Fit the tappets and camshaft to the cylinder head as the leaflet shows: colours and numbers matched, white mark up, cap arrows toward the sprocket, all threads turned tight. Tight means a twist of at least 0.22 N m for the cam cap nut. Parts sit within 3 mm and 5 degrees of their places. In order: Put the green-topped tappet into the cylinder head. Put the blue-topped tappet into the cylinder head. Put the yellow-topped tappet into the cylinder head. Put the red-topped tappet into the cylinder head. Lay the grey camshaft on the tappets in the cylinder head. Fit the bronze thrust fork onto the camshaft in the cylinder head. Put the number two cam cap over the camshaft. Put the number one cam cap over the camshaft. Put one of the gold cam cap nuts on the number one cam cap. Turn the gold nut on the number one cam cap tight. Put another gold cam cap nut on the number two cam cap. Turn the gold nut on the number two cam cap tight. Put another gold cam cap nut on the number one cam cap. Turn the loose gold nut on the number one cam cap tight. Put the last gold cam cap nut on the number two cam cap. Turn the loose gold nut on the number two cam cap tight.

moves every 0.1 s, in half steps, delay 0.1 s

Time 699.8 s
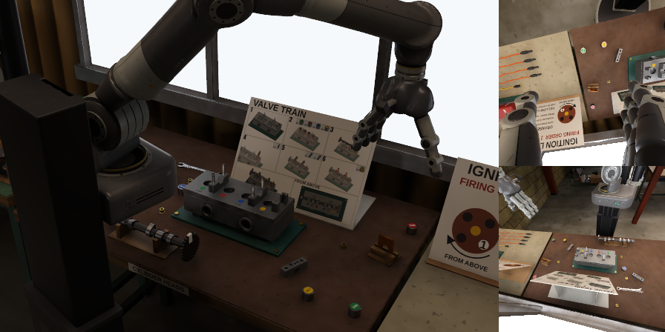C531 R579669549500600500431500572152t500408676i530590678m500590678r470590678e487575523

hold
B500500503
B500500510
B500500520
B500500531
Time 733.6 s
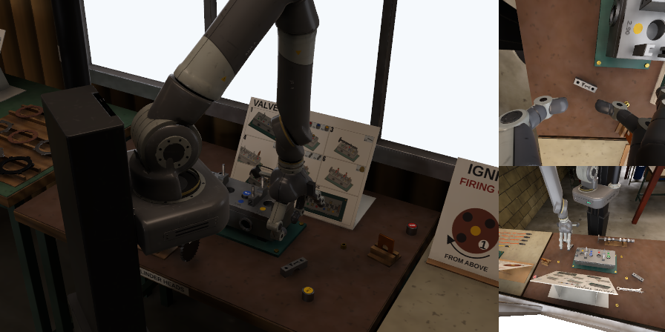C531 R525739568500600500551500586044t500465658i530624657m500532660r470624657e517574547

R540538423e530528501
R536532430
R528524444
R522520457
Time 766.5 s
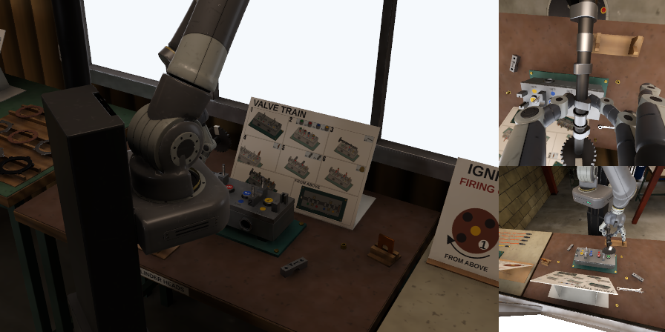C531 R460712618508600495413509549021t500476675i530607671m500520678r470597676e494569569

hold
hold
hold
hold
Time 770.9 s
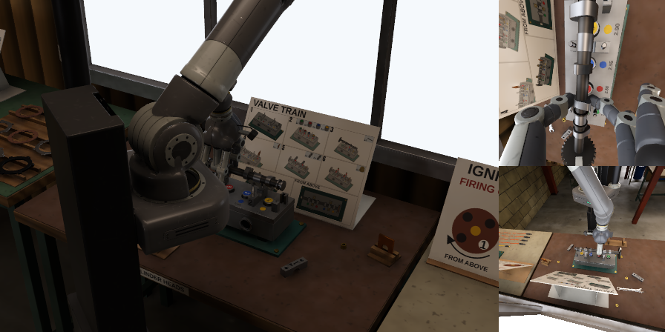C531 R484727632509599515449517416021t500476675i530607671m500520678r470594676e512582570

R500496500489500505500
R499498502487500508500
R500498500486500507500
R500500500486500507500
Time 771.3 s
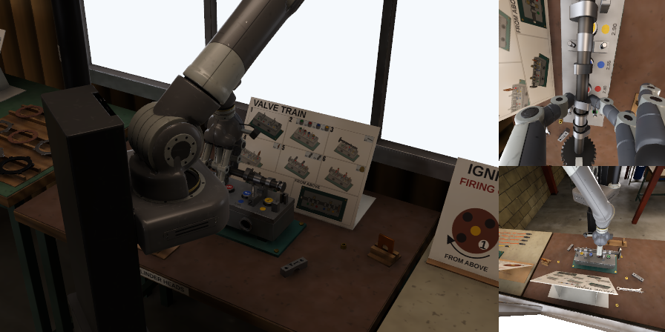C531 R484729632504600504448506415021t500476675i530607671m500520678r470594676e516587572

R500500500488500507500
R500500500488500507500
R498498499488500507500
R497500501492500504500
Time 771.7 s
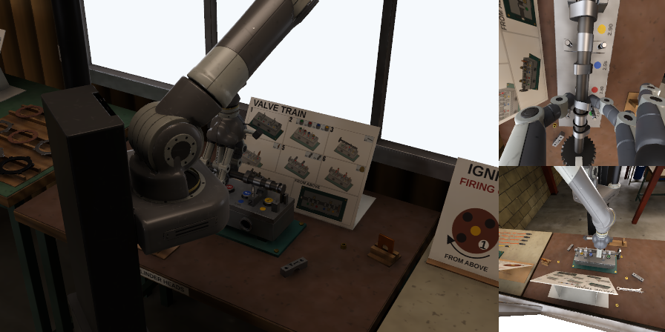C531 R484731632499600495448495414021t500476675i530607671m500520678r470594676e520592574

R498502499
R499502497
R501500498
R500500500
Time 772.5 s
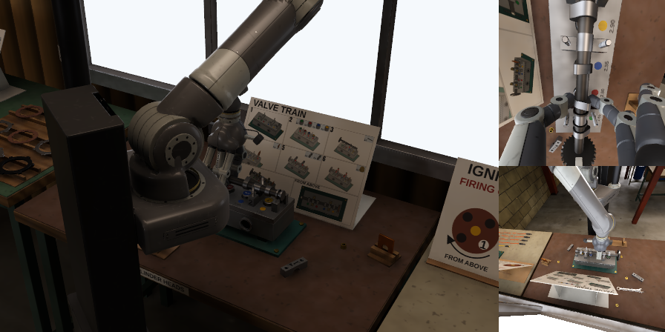C531 R484736632499600495448495415021t500476675i530607671m500520678r470594676e520596576

R500502500
R500502500
R498502499
R500502500
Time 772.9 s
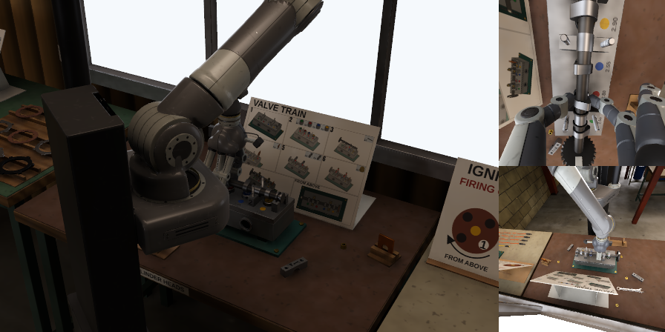C531 R484738632499600495448495415021t500476675i530607671m500520678r470594676e521597578

R500502500
R501502498
hold
R500492500
Rt500531486m500450467
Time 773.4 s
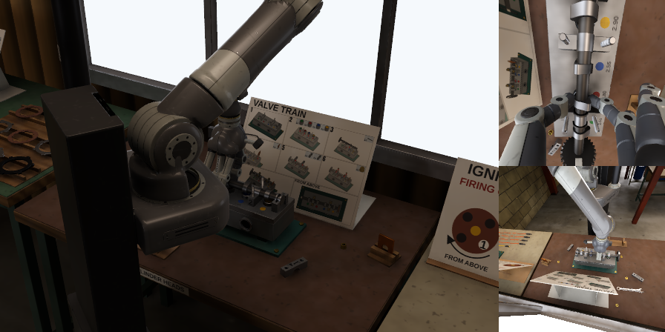C531 R484738632499600495448495415021t500476675i530607671m500520678r470594676e520597578

hold
R500492500
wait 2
R500500500t500517494m500472487
Rt500501500m500499500
R500496500t500498500m500501500
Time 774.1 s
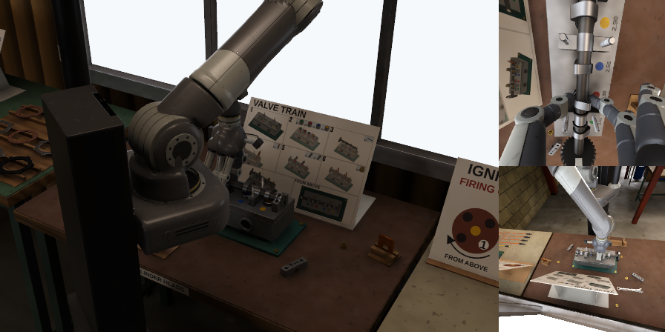C531 R484738632499600495448495415022t500476675i530607671m500521678r470594676e520597578

Rt500497500m500502500
R501496498t500496499m500502499
Rt500492500i500505497m500508499r500509496
Ri500511492m500509499r500519490
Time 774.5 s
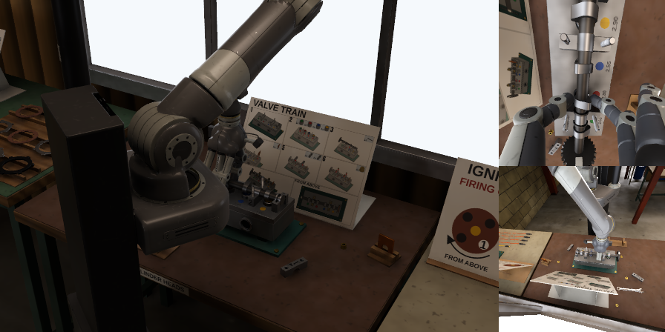C531 R484737632499600495448495415029t500472675i530608671m500525678r470594676e520597578

R498494499t500496500m500507500
R498478499t500498500i500506495m500502500r500516489
R501460498i500505495r500513490
R504438498i500507494r500511492
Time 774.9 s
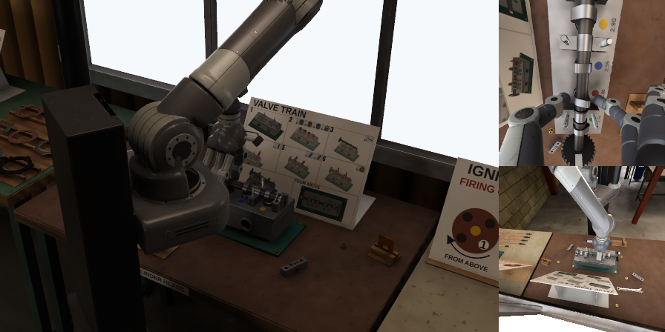C531 R484734632499600495448495415042t500467675i530616664m500532678r470615665e520594575

R511422495i500508493
R525418488500504500500r500503497
R544426482500510500500
R557452476499522502500r500501499
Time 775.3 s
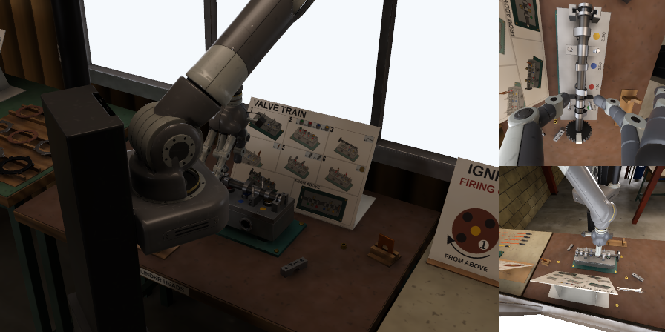C531 R488718630499600496447496416042t500466675i530624657m500532678r470623659e518582563

R564478473499534502500r500503497
R568498474499540502500r500503497e518496459
R570508472497544501500r500505496e521502466
R568514471498548499500r500503497
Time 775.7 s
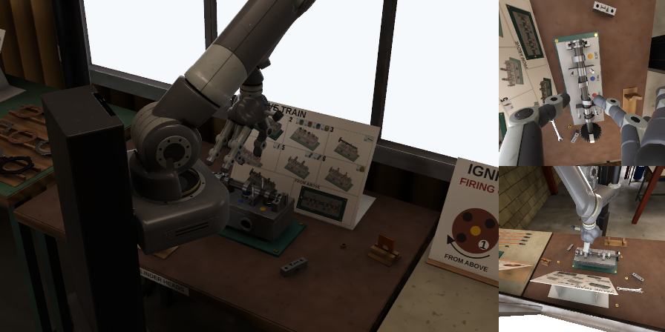C531 R504714624497600495424494436042t500466675i530624657m500532678r470620661e521581553

R567516473500552500500
R567516473500558500500r500504496
R568518471500562500500r500503497
R568518471501568498500
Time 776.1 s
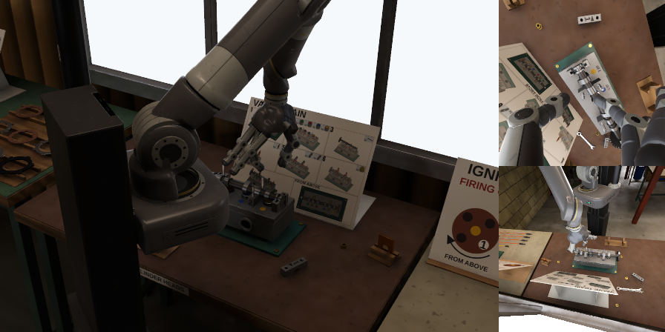C531 R518718618495600497403494475042t500466675i530624657m500532678r470620661e524581548

R565518472501572498500
R565516472500576500500r500503497
R565516472500578500500
R567516473501582498500r500503497
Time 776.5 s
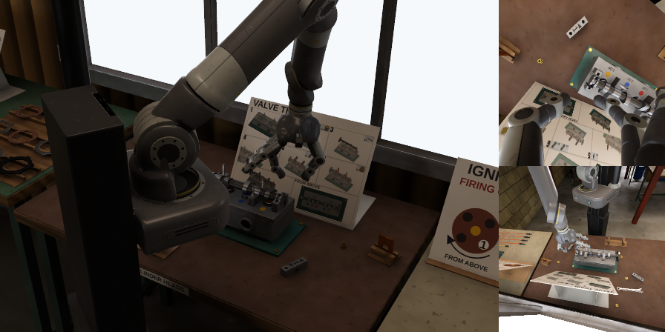C531 R531721612494600500403494525042t500466675i530624657m500532678r470619662e526581544

R565516472501584498500r500506494
R565516472502584501500e509506487
R565518472502584501500e510508490
R566518470501582498500e505506496
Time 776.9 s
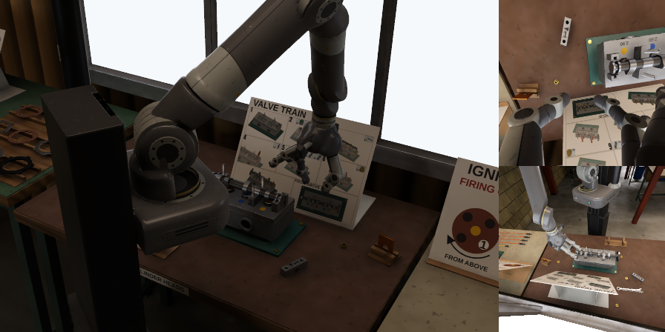C531 R546725606495600504438494578042t500466675i530624657m500532678r470619662e527582541

R565516472501580498500
R562516472501576498500
R565518472501572498500
R564520473500566500500
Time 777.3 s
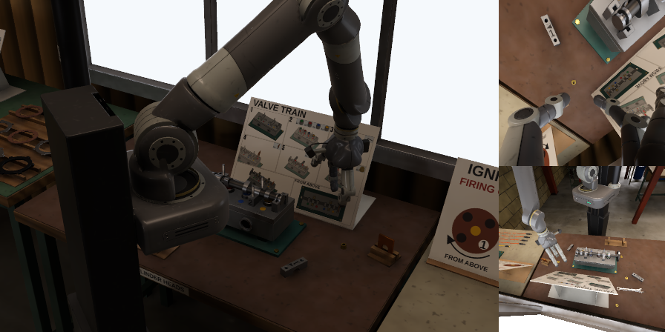C531 R562729599500600507501493600042t500466675i530624657m500532678r470619662e529584542

R566518475500560500500
R564518473499554497500
R564520473499550497500
R562522472501546498500
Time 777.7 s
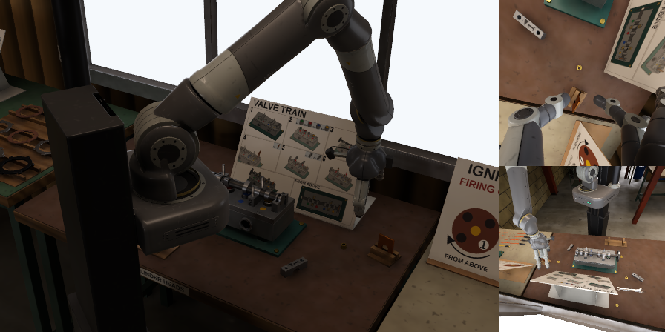C531 R575733594502600506539494592042t500466675i530624657m500532678r470619662e532588543

R561522474501544498500
R555520477500540500500
R543518483500534500500
R523520491499520497500
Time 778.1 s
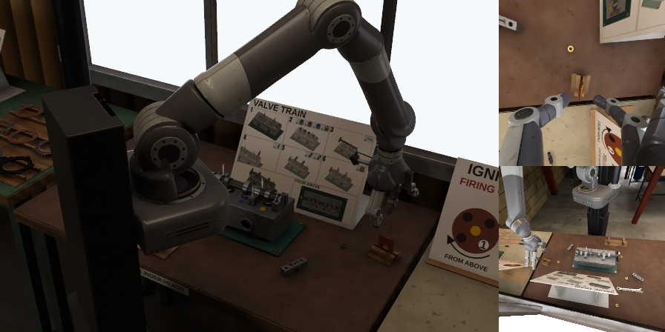C531 R587738589504600505566494575042t500466675i530624657m500532678r470619662e536594544

R507524497499506497500
R500522500
R501516498
R500512500
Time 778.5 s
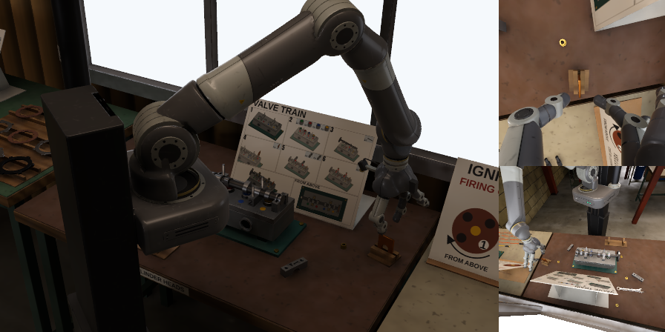C531 R589743588505600505571493571042t500466675i530624657m500532678r470619662e537597546

R500508500
R500504500
R500502500
hold
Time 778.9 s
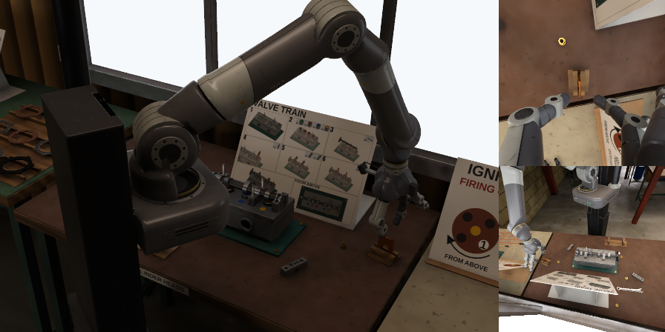C531 R590744588505600505570493571042t500466675i530624657m500532678r470619662e538598546

hold
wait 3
R499500502
hold
hold
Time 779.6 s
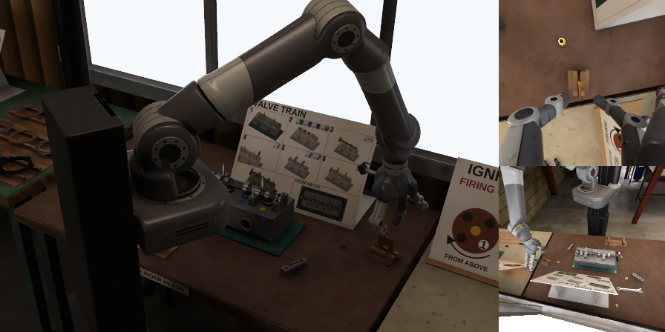C531 R589744588505600505570493571042t500466675i530624657m500532678r470619662e538598546

hold
R500512500500494500500t500508500m500492500
R500526500500488500500t500503499i500500501m500495499
R500536500500490500500t500514496i500495504m500479493r500503497
R498536499t500504500i500501500m500496500r500506495
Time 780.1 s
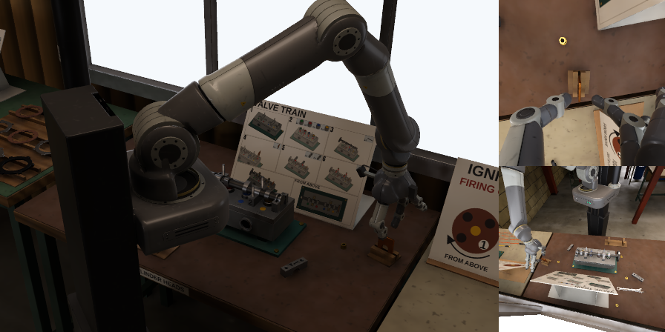C531 R589748588505600505566493574032t500471675i530624657m500526677r470619662e540602546

R498528499500498500500i500501499
R499520502t500500502m500504504
R502510501t500507498i500498502m500489496r500502498
R500504500t500519493i500493506m500470487r500496503
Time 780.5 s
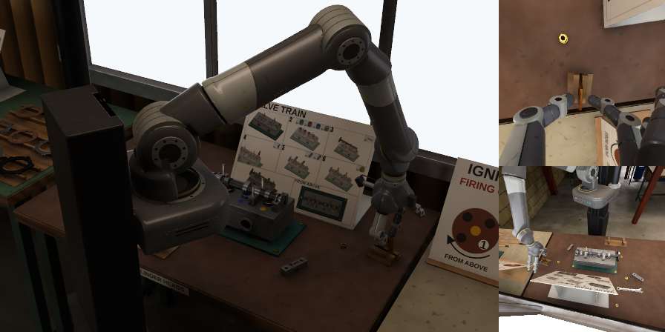C531 R589754588504600505565493575023t500475675i530624657m500522678r470624658e541605547

Rt500502500i500500501m500496499r500500499
Rt500495503i500503498m500512505r500502498
Rt500492504m500518507
Rt500495502m500511504
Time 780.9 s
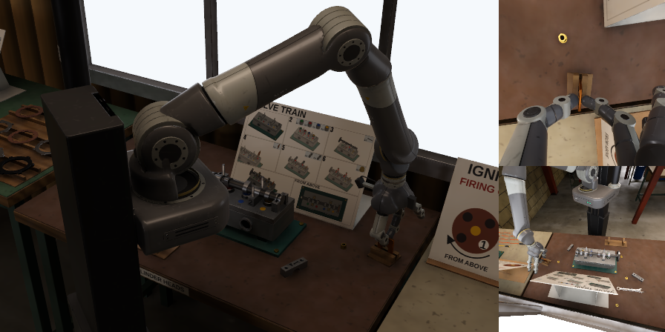C531 R589754588505600505565493575018t500478675i530625657m500519677r470624657e541605547

Rm500503501
Rt500505500m500494500
Rm500493499
Rm500494500
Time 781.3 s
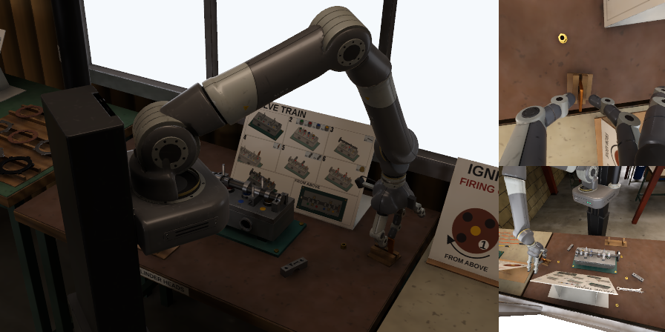C531 R589754588505600505565493575016t500479676i530623659m500519679r470625657e541605547

Rt500505500m500494500
Rt500505500m500495500
Rt500505500m500494500
Rt500505500m500494500
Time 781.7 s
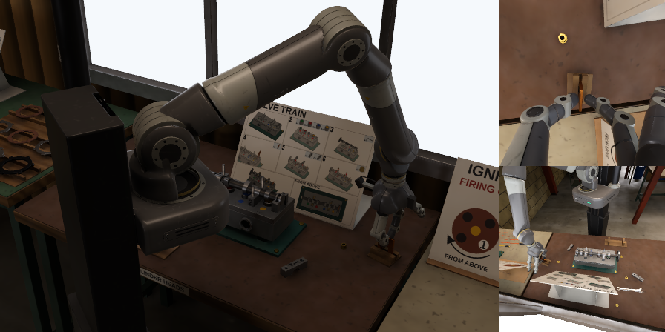C531 R589754588505600505565493575005t500484676i530623659m500512678r470625657e541605547

Rt500505500m500494500
R500492500t500502499m500496498
R500478500t500505497i500499500m500491495r500496504
R497458501t500509495i500495504m500486492r500493506
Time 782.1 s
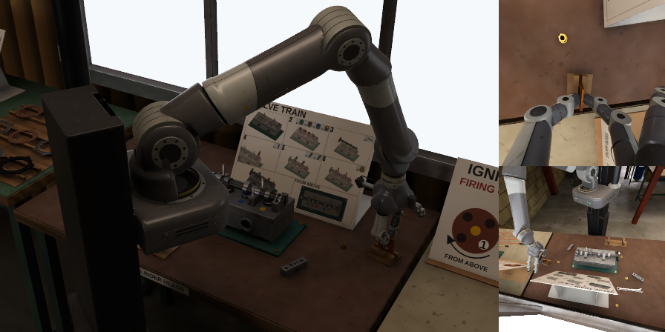C531 R589752588505600505565493575001t500486676i530622659m500510679r470624657e541604547

R492434502i500492506m500485493r500493506
R477424506500504500500t500510496i500493505r500492506
R454428515502516501500i500495503r500492506e458436498
R431438523501526503500i500499501r500492506e449434511
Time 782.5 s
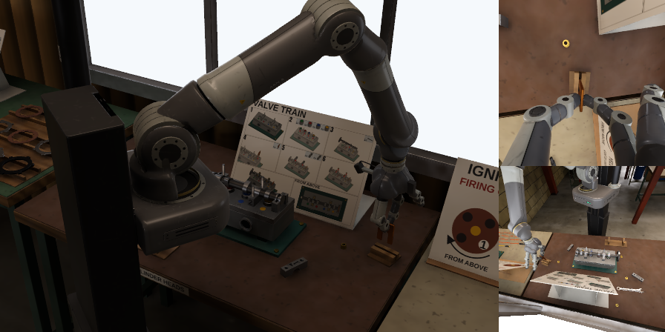C531 R585739589505600505568492573000t500487675i530609670m500509678r470616664e533591545

R420446525499534502500i500501499r500492505e439436526
R414450526499540502500r500492505e433440532
R414452526499546502500r500492505e429444534
R416452528499552502500r500492505e424448533
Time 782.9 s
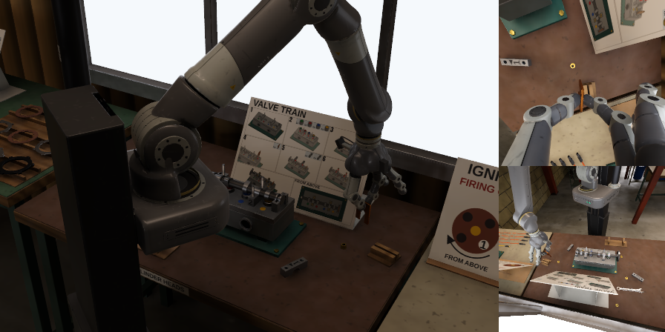C531 R565726595506600504588493548000t500487675i530603673m500510678r470605671e519577552

R416452528499556502500e421452531
R414454526499560502500e420456528
R413456528500562500500e421460524
R413460528500560500500e422466519
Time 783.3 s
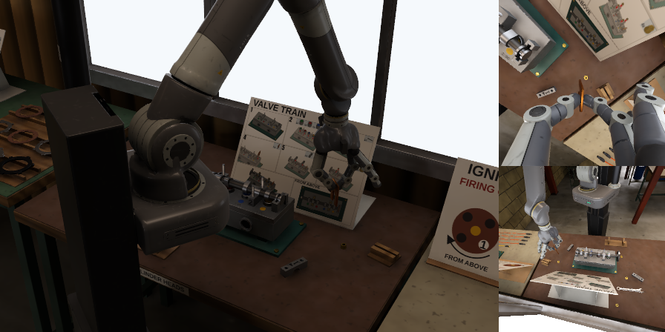C531 R549717601507600501599493510000t500487675i530603674m500510678r470600675e501567558

R410466529499556502500
R412474527499552502500
R420486525499546502500
R432498522499538502500
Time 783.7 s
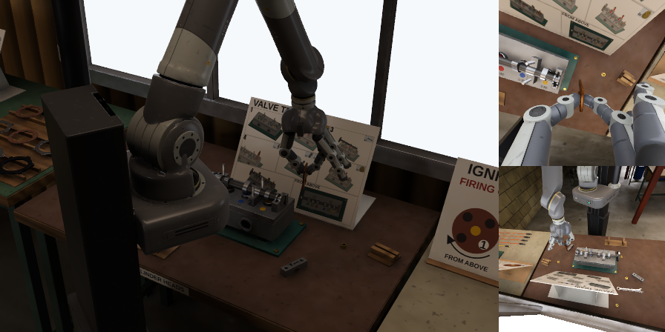C531 R528710607507600498593493465000t500487675i530602674m500510678r470599675e486562561

R444508518499532502500
R461514515500526500500
R481520506
R496524499
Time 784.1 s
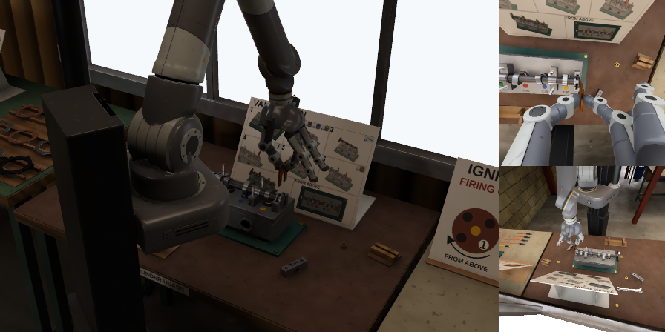C531 R519713610507600497585492448000t500487675i530602674m500510678r470599675e482563566

R501522498
R502514501
R500508500502500501500
R498506499
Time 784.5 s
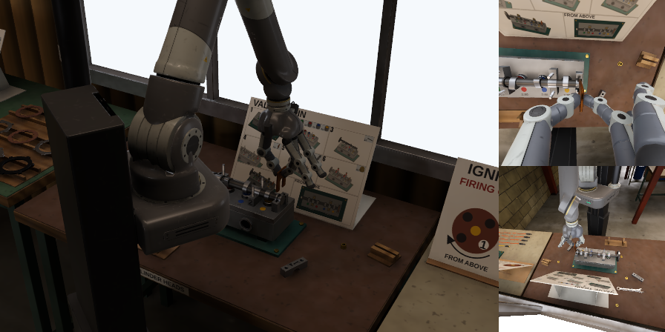C531 R519716611506600497585493448000t500487675i530602674m500510678r470599675e484565568

R501504498
hold
R500500500
hold
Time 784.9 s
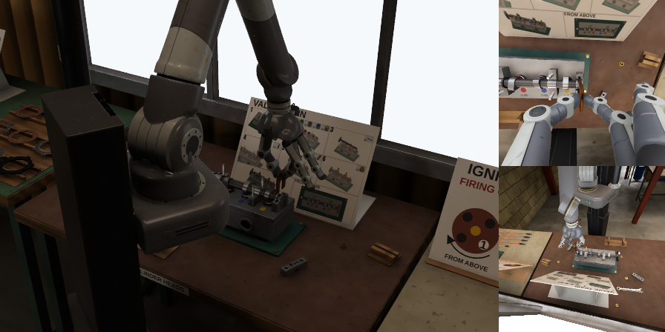C531 R519717610506600497585493448000t500487675i530602674m500510678r470599675e484565568

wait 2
R500500500498500499500
R499504502498498496500
R496508502496496495500
R496510502496494495500
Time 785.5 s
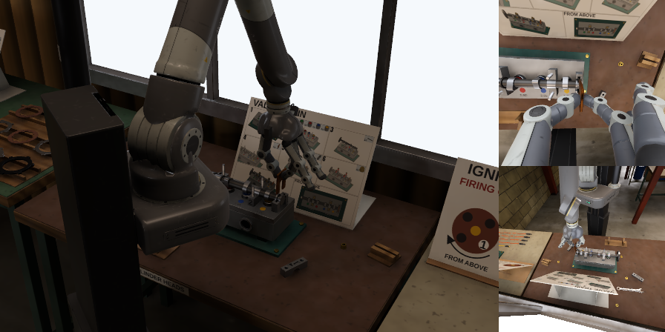C531 R519718611508600496586491450000t500487675i530602674m500510678r470599675e483566570

R500510500
R499512497
R499512497
R500510500
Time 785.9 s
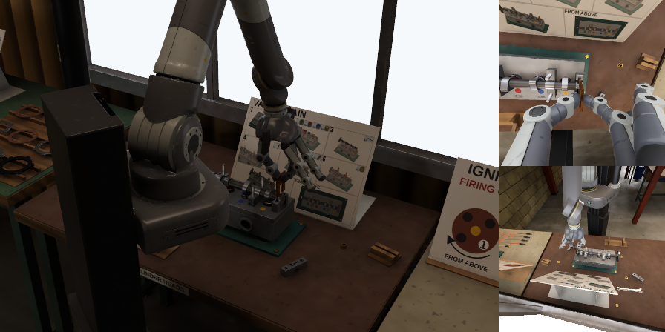C531 R519721610509599495587489451000t500487675i530602674m500510678r470599675e483567573

R500510500
R500510500
R500510500
R500510500
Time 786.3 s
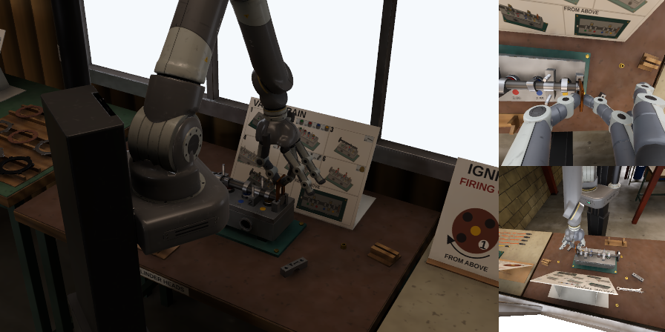C531 R519723610509599495587489451000t500487675i530602674m500510678r470599675e484569574

R500510500
R500510500
R500510500
R500512500
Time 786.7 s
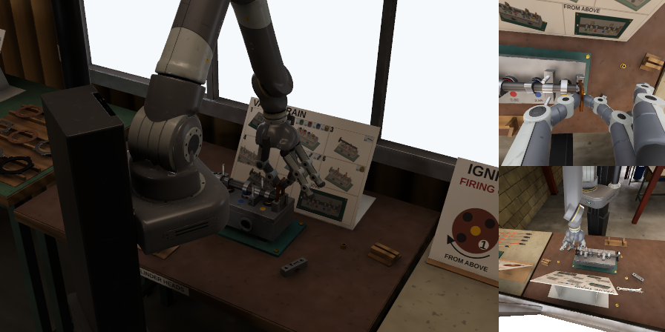C531 R519726611509599495587489451000t500487675i530602674m500510678r470599675e484570576

R500512500
R501510498
R501510498
R500510500
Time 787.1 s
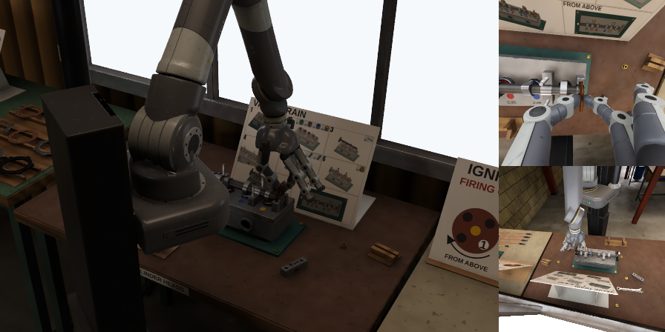C531 R519728610509599495587489451000t500487675i530602674m500510678r470599675e485572578

R500510500
R500510500
R500506500
R500502500
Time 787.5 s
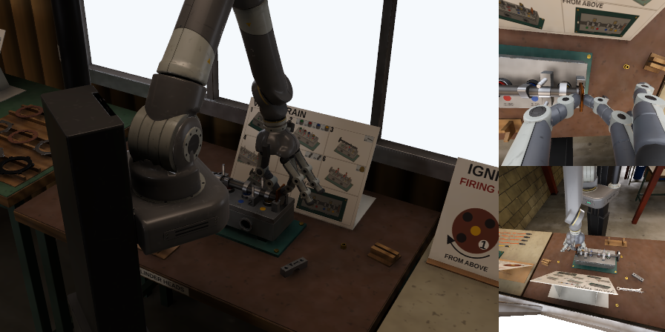C531 R519731610509599495587489451000t500487675i530602674m500510678r470599675e486573580

hold
hold
Rt500506498i500504498m500491496
R500498500t500501499i500501499m500498499
Rt500499500i500499500m500501500
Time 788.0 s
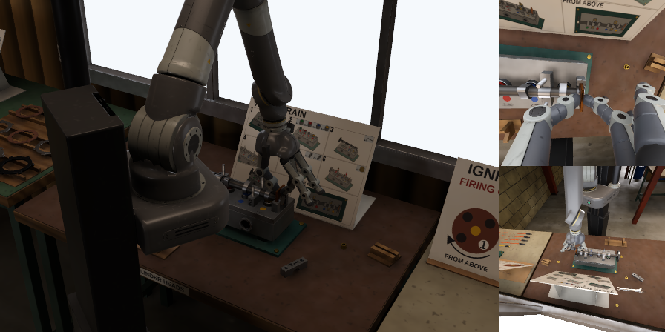C531 R519730611509599495587489451001t500486676i530603673m500511678r470599675e486573579

R500494500t500498500i500499501m500502500
R500478500t500497500i500496502m500503500
R501462503t500494500i500500501m500506500r500503498
R495446518500502500500t500486500i500513492m500514500r500513492
